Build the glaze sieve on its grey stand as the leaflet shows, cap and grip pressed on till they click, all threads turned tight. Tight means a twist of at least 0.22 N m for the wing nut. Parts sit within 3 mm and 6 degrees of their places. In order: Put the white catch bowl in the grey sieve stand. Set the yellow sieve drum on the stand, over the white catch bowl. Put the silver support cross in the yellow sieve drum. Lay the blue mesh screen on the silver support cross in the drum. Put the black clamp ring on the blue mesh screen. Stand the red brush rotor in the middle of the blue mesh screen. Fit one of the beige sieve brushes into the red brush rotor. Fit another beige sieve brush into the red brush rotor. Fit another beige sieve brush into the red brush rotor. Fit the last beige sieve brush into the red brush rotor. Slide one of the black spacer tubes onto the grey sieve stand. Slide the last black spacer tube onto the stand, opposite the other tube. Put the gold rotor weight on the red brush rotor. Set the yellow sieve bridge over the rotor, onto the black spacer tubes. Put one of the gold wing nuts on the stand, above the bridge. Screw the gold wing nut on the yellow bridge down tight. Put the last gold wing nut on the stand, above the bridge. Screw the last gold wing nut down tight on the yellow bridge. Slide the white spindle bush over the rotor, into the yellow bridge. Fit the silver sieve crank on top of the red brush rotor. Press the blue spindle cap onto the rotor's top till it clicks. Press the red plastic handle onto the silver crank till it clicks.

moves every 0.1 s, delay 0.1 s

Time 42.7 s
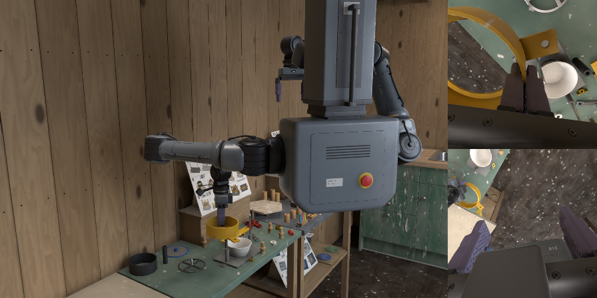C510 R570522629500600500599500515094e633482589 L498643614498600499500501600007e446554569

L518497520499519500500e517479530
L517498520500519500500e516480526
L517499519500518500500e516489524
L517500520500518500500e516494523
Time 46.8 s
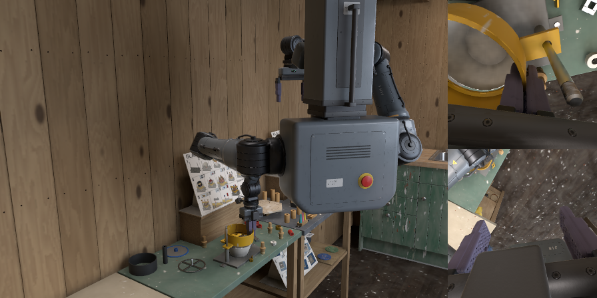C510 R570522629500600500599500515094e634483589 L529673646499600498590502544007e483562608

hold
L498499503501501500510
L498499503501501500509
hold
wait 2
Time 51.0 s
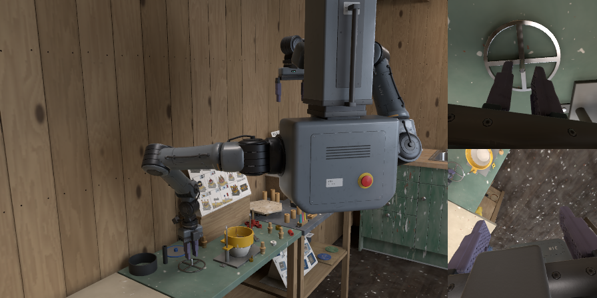C510 R570522629500600500599500515094e634482589 L464685617500600500579500562026e445567565

L500514500
L500507500
L500502500
hold
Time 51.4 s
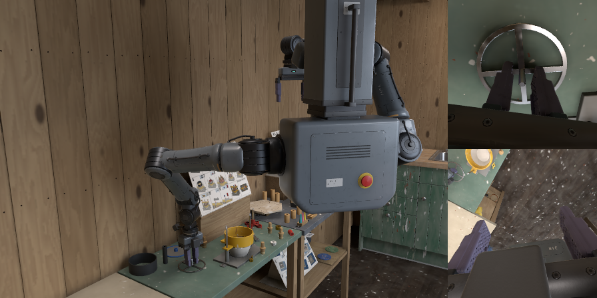C510 R570522629500600500599500515094e634482589 L464690617500600500579500562026e446569566

L500500500500500500474
hold
L500500500
hold
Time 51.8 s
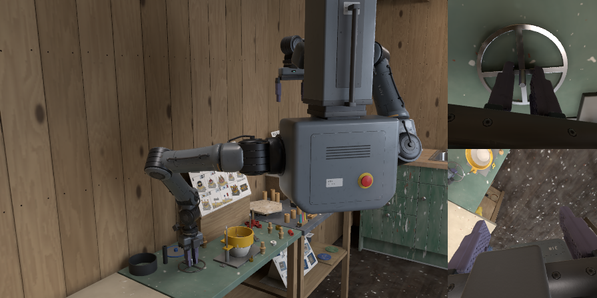C510 R570522629500600500599500515094e634482589 L464690617500600500579500562009e446569566

hold
hold
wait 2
L500490500
L500477500
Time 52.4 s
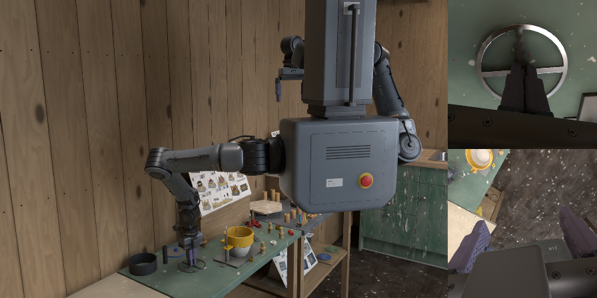C510 R570522629500600500599500515094e634482589 L464689617500600500579500562006e445568566

L499463500
L500452500e493479485
L501447501
L505448503
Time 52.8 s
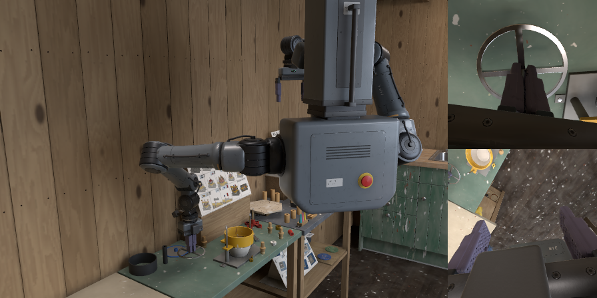C510 R570522629500600500599500515094e634482589 L464669617500600501579499562006e442560558

L515453507
L526457512
L535463516
L539469519e511484530
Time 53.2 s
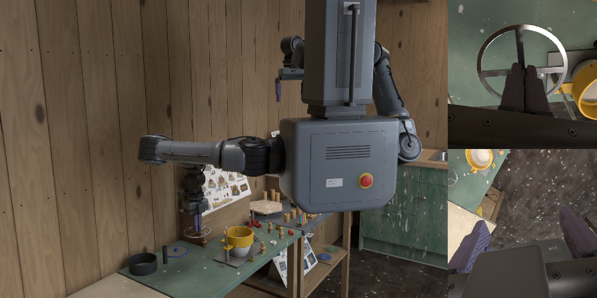C510 R570522629500600500599500515094e634482589 L475650622500600501579499562006e443555561

L543477521
L546484522e518486539
Re501502502 L549493522e523485542
L548498523e526490542
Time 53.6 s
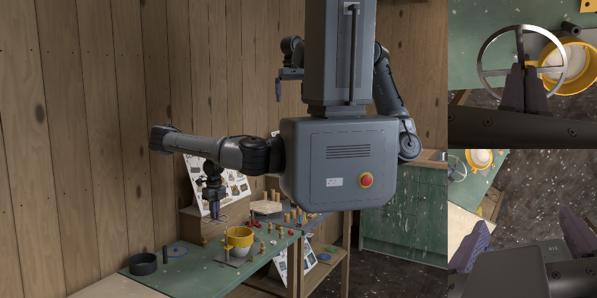C510 R570522629500600500599500515094e633482589 L495642631500600501579500562006e452548578

L545504521500501500500e527498539
L540510520e525504534
L530525514e521512527
L519536509
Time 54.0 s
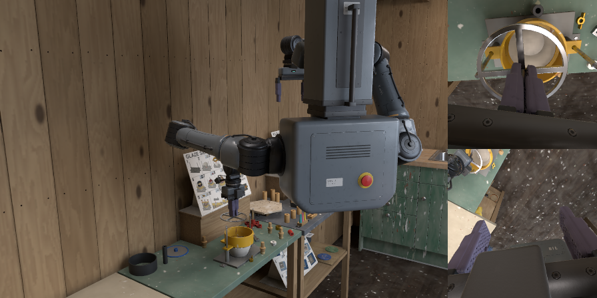C510 R570522629500600500599500515094e634482590 L512648639500600500579500561006e463549593

L509535504
L503526502e501519504
L500513500
hold
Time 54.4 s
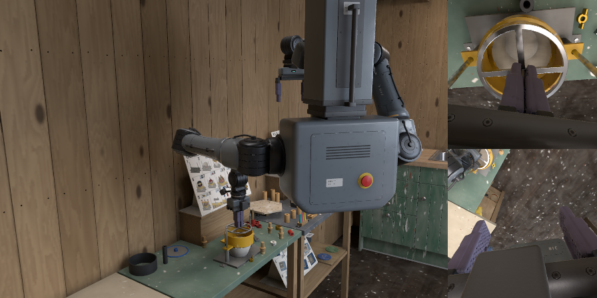C510 R570522629500600500599500515094e634483590 L515660639500600500579500561006e466557596

hold
hold
L499505500
L499510500501501500500
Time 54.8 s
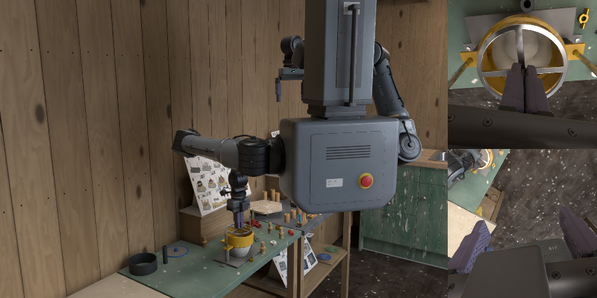C510 R570522629500600500599500515094e634483590 L515660640500600501579500561006e466558596

L500510500
L500507500
L500504500
hold
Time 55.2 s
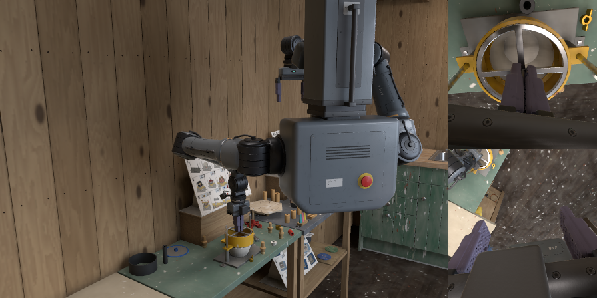C510 R570522629500600500599500515094e634483590 L515664639500600501580499561006e466559596

hold
L500505500
L500511500
L500517500
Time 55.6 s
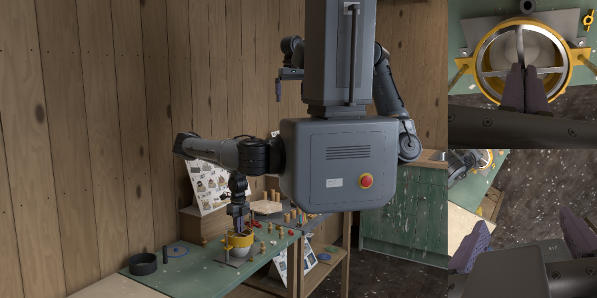C510 R570522629500600500599500515094e634483590 L515666639500600501580499560006e466561596

L500518501
L500515500
L500509500
hold
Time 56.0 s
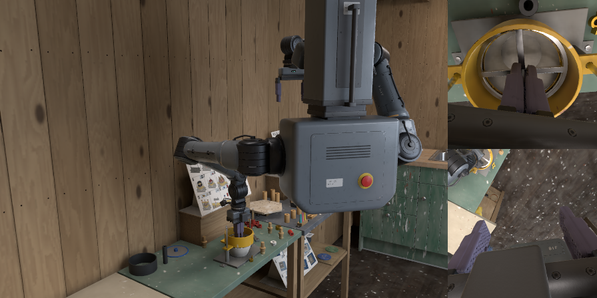C510 R570522629500600500599500515094e634483590 L515673640500600501580499560006e468565597

L500501500
hold
hold
L500501500500500500510
hold
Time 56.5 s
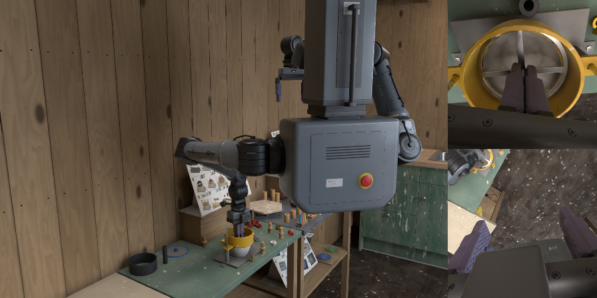C510 R570522629500600500599500515094e634483590 L515673640500600501580500560006e468565598

hold
hold
hold
hold
hold
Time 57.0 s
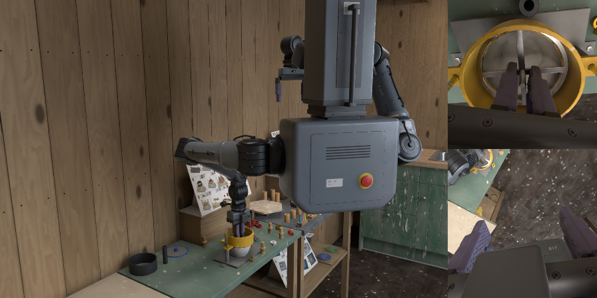C510 R570522629500600500599500515094e634483590 L515673640500600501580500560016e468565597

hold
L500490500
L499478500
L497465501500498500500e493479494
L495459500500496500517e491476492
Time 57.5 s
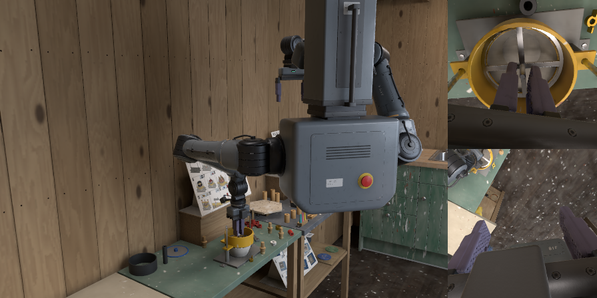C510 R570522629500600500599500515094e634483590 L514664640500600501579499561016e466560596

L489470502500490500500e491484491
L482488502499485500500e491494491
L479497503499483499500
L478499504500482500500
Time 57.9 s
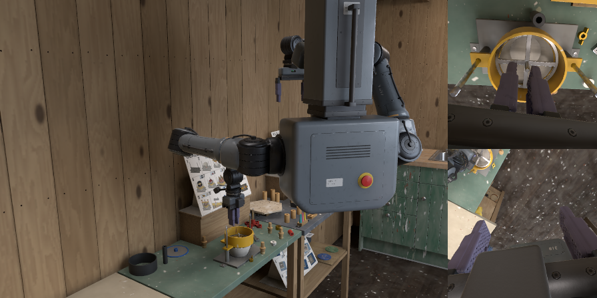C510 R570522629500600500599500515094e634483590 L507656641500600501565499576025e462556592

L478501503500481500500
L478502502500481500500
L477501502500482500500
L478501503500482500500
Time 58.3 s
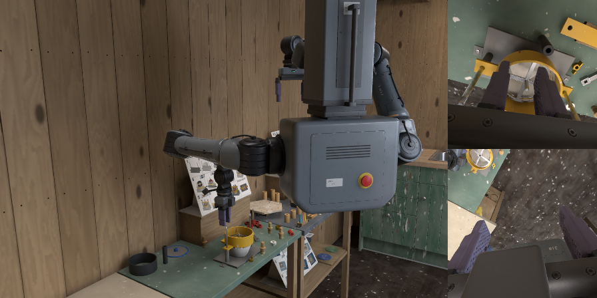C510 R570522629500600500599500515094e634483590 L498656642500600501541499591033e458557588

L478501503500482500500
L479501502500482500500
L478501502500482500500
L478501502500482500500
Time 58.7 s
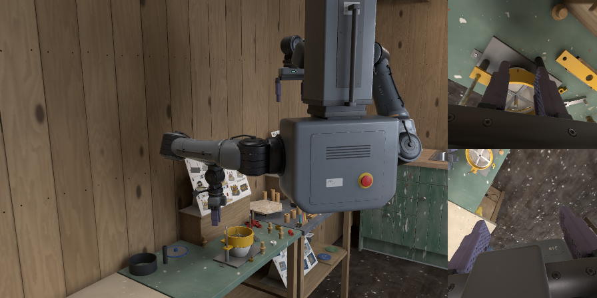C510 R570522629500600500599500515094e634483590 L488657644500600501514499599033e455558584

L478501502500482500500
L478501502500482500500e496499495
L479501502500482500500
L478501503500481500500
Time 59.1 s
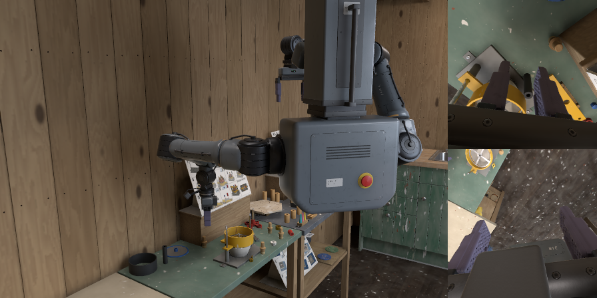C510 R570522629500600500599500515094e634483590 L479657645500600501489499599033e454559582

L478502502500481500500
L478502502500482500500
L478501503500482500500
L478501503500482500500
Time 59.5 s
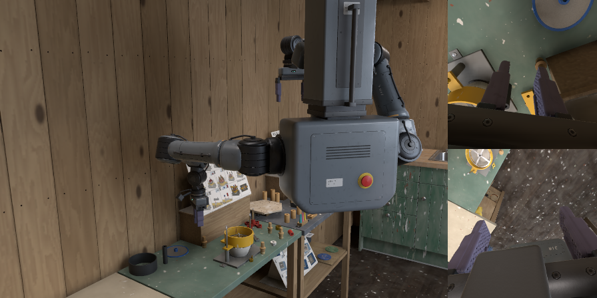C510 R570522629500600500599500515094e634483590 L468658646500600500458500591033e452560580

L478502503500482500500
L478502503500482500500
L478501504500482500500
L478501504500482500500
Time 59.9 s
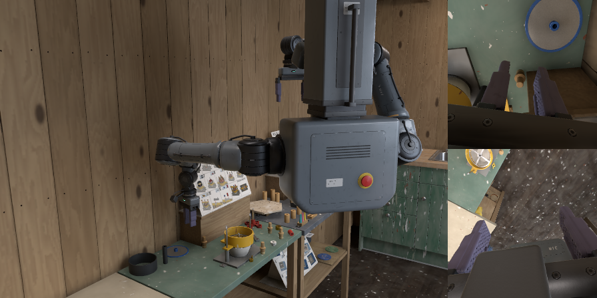C510 R570522629500600500599500515094e634483590 L458658648500600500435500576033e452562580

L478502504500482500500
L479502504500482500500
L479501505500482500500
L479503504500482500500e504502507
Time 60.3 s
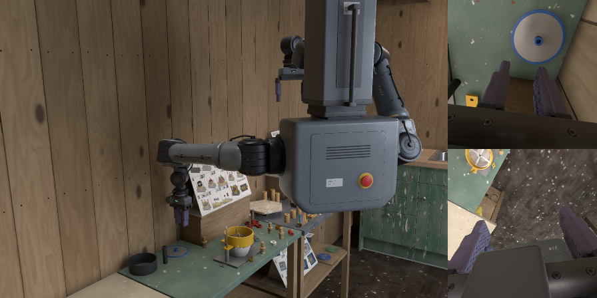C510 R570522629500600500599500515094e634483590 L449659650500600500416500555033e454564582

L481514504500484500500e507507509
L485526504500488500500e510514512
L492539503500493501500
L497545502
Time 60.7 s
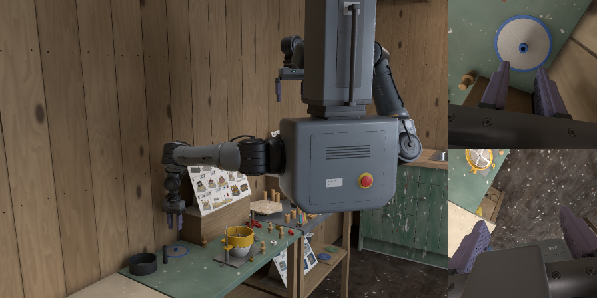C510 R570522629500600500599500515094e634483590 L442670652500600500407500538033e458569587

L500539501
L500527501
L500513501
hold
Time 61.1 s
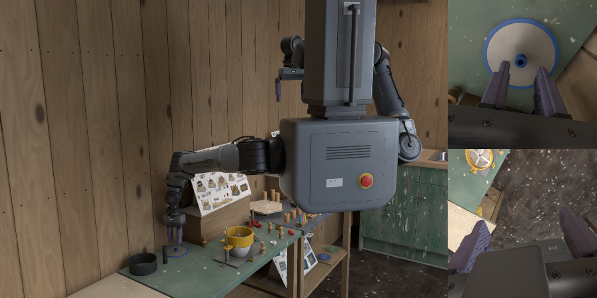C510 R570522629500600500599500515094e634483590 L442682652500600500407500538033e463577590

hold
L501508499
L501517498
L502521498
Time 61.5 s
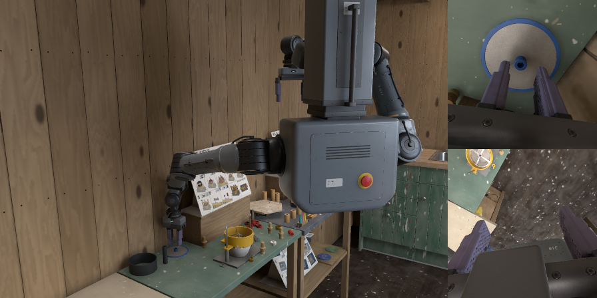C510 R570522629500600500599500515094e634483590 L443686652500600500407500538033e465580591

L500518499
L500511500
hold
hold
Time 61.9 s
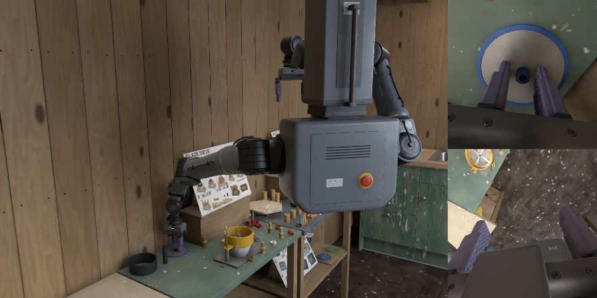C510 R570522629500600500599500515094e634483590 L443691651500600500407500538033e467583592

L500500500500500500466
L500500500
hold
hold
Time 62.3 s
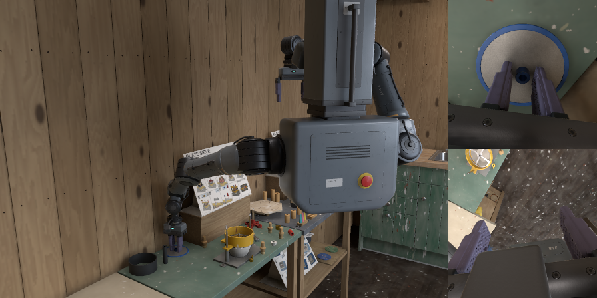C510 R570522629500600500599500515094e634483590 L443691651500600500407500538016e467583592

hold
hold
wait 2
L500490500
L500478500
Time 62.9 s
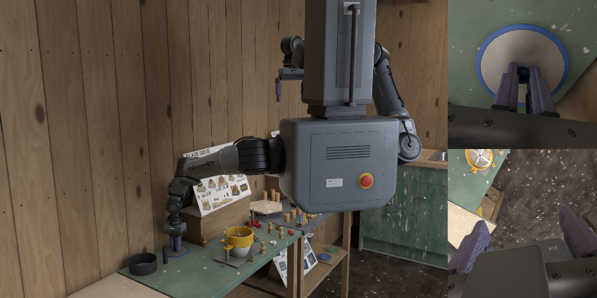C510 R570522629500600500599500515094e634483590 L443690651500600500407500538016e466582592

L498464500
L500454500500500499500
L502450499e482468487
L506454497
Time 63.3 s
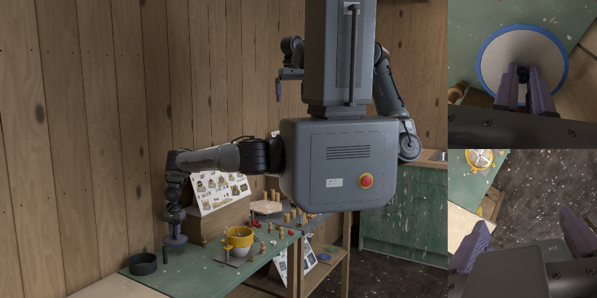C510 R570522629500600500599500515094e634483590 L443671651500600501407500538016e458570586

L518466495
L532479493
L544489492
L550495491
